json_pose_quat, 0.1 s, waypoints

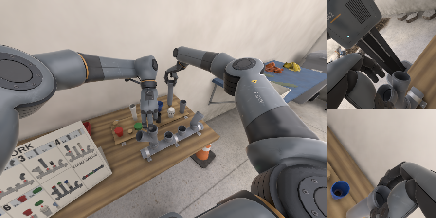R 776 -309 235, 0 0 -100, 87 50 0, 39, tips 16 18 123, 26 73 125, 6 75 124, -13 42 57. L 468 -73 255, 1 3 -100, 98 -18 0, 53, tips 17 -14 123, 27 -83 125, 6 -83 124, -13 -40 67. Base. Head -19 41. Camera 130 -28 614, 71 -25 -66, -33 -94 0
{"right": {"position": [0.776, -0.309, 0.235], "rotation": [0.002, -0.500, -0.866, 0.000], "gripper": 0.039, "thumb": [0.016, 0.018, 0.123], "index": [0.026, 0.073, 0.125], "middle": [0.006, 0.075, 0.124], "ring": [-0.013, 0.042, 0.057]}, "left": {"position": [0.468, -0.073, 0.255], "rotation": [0.007, -0.769, -0.639, -0.011], "gripper": 0.053, "thumb": [0.017, -0.014, 0.123], "index": [0.027, -0.083, 0.125], "middle": [0.006, -0.083, 0.124], "ring": [-0.013, -0.040, 0.067]}, "base": [0.000, 0.000, 0.000], "head": [-0.338, 0.723]}

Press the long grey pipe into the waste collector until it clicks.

{"right": {"position": [0.729, -0.289, 0.307], "rotation": [0.003, -0.425, -0.905, 0.001], "gripper": 0.025, "thumb": [0.022, 0.061, 0.107], "index": [0.024, 0.053, 0.119], "middle": [0.006, 0.053, 0.116]}, "left": {"position": [0.507, -0.041, 0.268], "rotation": [0.010, -0.903, -0.430, -0.006], "gripper": 0.056, "thumb": [0.017, -0.011, 0.124]}, "head": [-0.329, 0.726]}
